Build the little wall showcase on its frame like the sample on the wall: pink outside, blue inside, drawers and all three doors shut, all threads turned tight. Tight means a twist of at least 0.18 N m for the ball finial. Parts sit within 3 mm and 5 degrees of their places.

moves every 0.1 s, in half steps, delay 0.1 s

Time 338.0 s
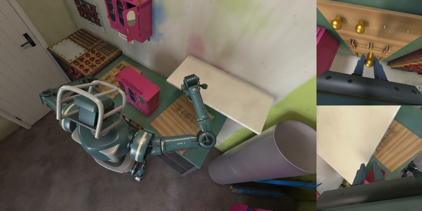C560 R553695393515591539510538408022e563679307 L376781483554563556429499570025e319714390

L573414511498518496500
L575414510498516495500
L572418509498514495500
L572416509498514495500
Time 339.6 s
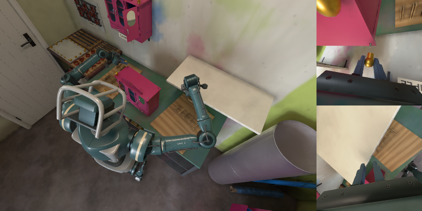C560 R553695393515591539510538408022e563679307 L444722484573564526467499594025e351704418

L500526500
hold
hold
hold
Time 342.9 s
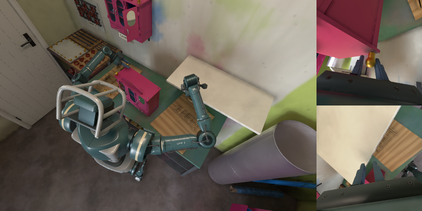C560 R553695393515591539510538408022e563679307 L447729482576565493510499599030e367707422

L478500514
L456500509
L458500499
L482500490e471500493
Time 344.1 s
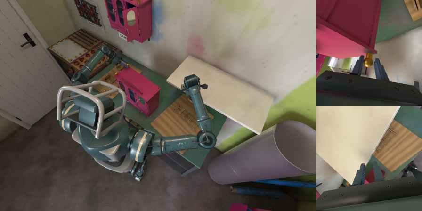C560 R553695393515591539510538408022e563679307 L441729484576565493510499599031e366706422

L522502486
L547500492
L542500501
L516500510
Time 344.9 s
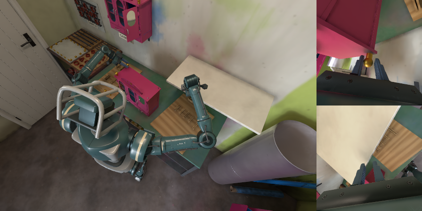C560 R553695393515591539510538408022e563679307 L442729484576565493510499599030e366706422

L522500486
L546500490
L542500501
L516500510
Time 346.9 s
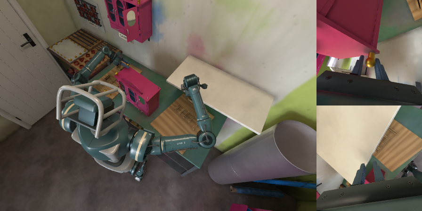C560 R553695393515591539510538408022e563679307 L446729482576565493510499599031e365707422

L478500514
L454500510
L458500499
L484500490e471500493
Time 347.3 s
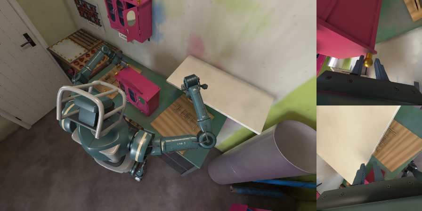C560 R553695393515591539510538408022e563679307 L442729484576565493511499599031e366707422

L522502486e496498500
L546500490
L542500501
L516500510
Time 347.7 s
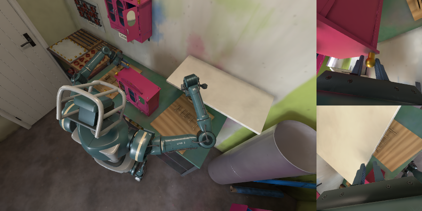C560 R553695393515591539510538408022e563679307 L446729482576565493510499599031e365707422

L478500514
L453500508
L458500499
L484502490
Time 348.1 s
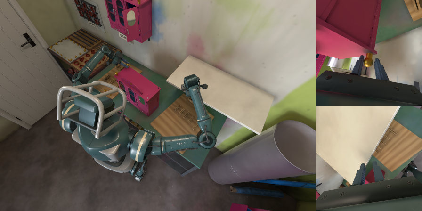C560 R553695393515591539510538408022e563679307 L442729484576565493510499599030e366706422

L522500486
L546500490
L542500501
L516500510
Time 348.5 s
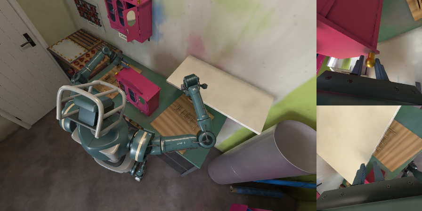C560 R553695393515591539510538408022e563679307 L447730482576565493510499599030e367707422

L478500514
L454500510
L458500499
L484500490e471500493
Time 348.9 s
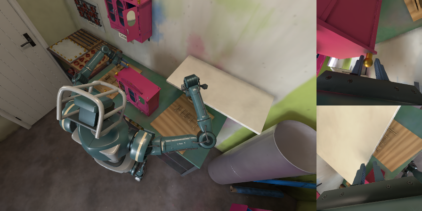C560 R553695393515591539510538408022e563679307 L442730484576565493511499599031e366707422

L522500486e496498500
L546500490e520496504
L540500491e522500505
L519500494
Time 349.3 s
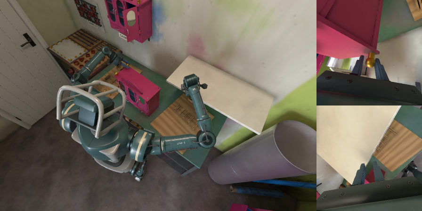C560 R553695393515591539510538408022e563679307 L446730482576565493510498599031e365707422

hold
hold
hold
L502500505
L499500513
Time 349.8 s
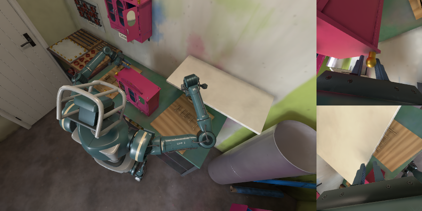C560 R553695393515591539510538408022e563679307 L447730482576565493510498599031e367707422

L476498515
L456500509
L458500499
L482502490
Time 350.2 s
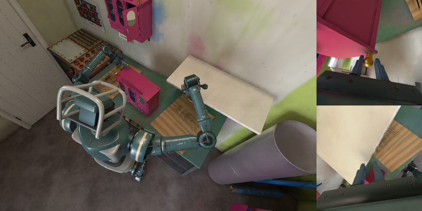C560 R553695393515591539510538408022e563679307 L443730484576565493511499599031e366706422

L522500486
L546500490
L542500501
L514500511
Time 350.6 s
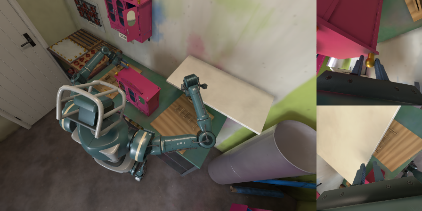C560 R553695393515591539510538408022e563679307 L445730482576565494510498600031e365707422

L478500514
L454500510
L458500499
L484500490e471500493
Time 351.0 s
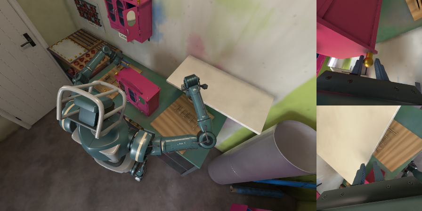C560 R553695393515591539510538408022e563679307 L443730484576565493511499599031e367707422

L522500486e496498500
L546500490e522500505
L542500501e535496509
L514500511
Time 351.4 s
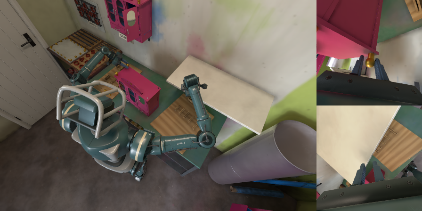C560 R553695393515591539510538408022e563679307 L446730482576565493510499599031e367707422

L478500514
L453500508
L459500501
L484500490
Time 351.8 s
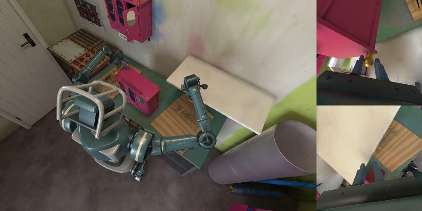C560 R553695393515591539510538408022e563679307 L443730483576565493511499599031e366706422

L522500486
L546500490
L540500502
L514500511
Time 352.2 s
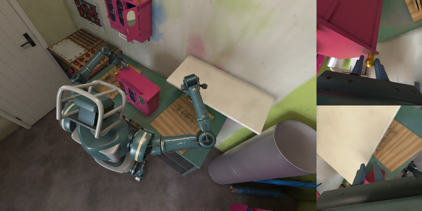C560 R553695393515591539510538408022e563679307 L446730482576565493510499599031e367707422

L478500514
L456500509
L458500499
L482500490
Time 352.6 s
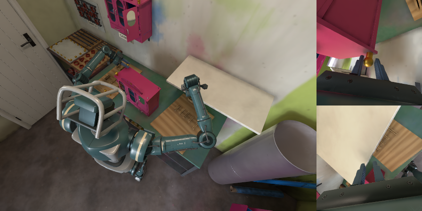C560 R553695393515591539510538408022e563679307 L443730484576565493511499599031e366707422

L522500486e498500501
L546500490e520496504
L542500501e532494508
L516500510e527496506
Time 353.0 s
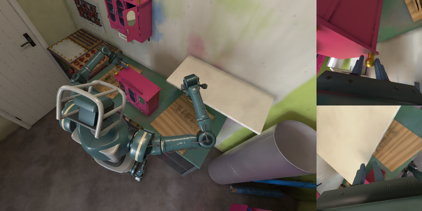C560 R553695393515591539510538408022e563679307 L446730482576565493510498599031e367707422

L478500514e500494500
L454500510
L458500499
L482502489
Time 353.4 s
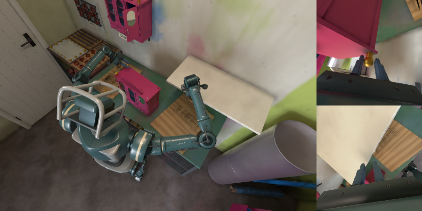C560 R553695393515591539510538408022e563679307 L443730484576565493511499599031e366706422

L520500487
L547500492
L542500501
L516500510
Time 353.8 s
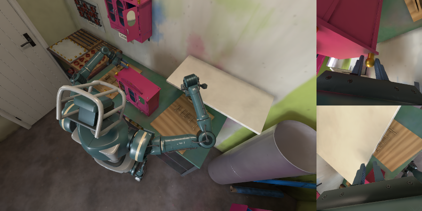C560 R553695393515591539510538408022e563679307 L445730482576565494510498600031e365707422

L478500514
L454500510
L458500499
L478500490
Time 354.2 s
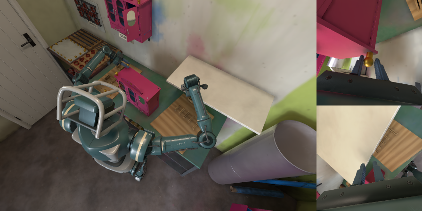C560 R553695393515591539510538408022e563679307 L442730484576565493511499599031e364707422

L508500488
L525500493500498500500
L523500498500486500500
L513500505500470500500
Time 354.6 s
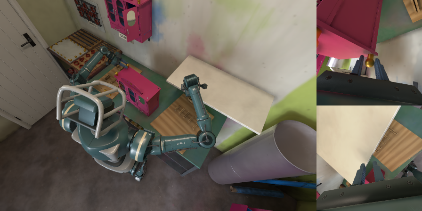C560 R553695393515591539510538408022e563679307 L443730482576565495508498600031e363708421

L501502506499462498500e452500486
L498500505499462498500
L500500504500462500500
L501500502500464500500
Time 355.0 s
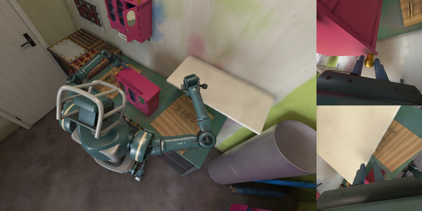C560 R553695393515591539510538408022e563679307 L444730484575564516481499598030e353708418

L500500500500478500500
hold
hold
L500500500500500500470
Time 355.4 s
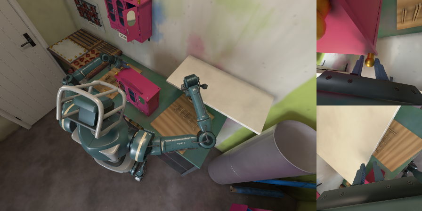C560 R553695393515591539510538408022e563679307 L444730484572564526468498595030e351707417

L500500500
hold
hold
L501500497500504500500
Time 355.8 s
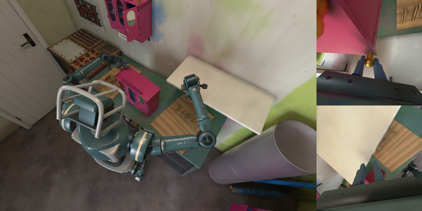C560 R553695393515591539510538408022e563679307 L444730484572564526468498595025e351707417

L501500497500516500500
L501500497500530500500
L503500497500540500500
L501500497500540500500
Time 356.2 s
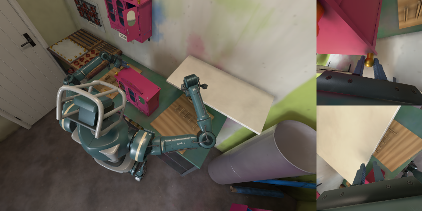C560 R553695393515591539510538408022e563679307 L444730484575564515482498598025e356708419

L501500497500540500500
L501500497500536500500
L501500497500522500500
L500500500
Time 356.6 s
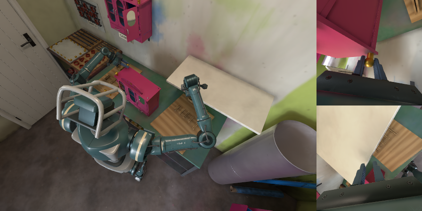C560 R553695393515591539510538408022e563679307 L444730483577564495507499600025e364707421

hold
hold
hold
L500500500503502501513
hold
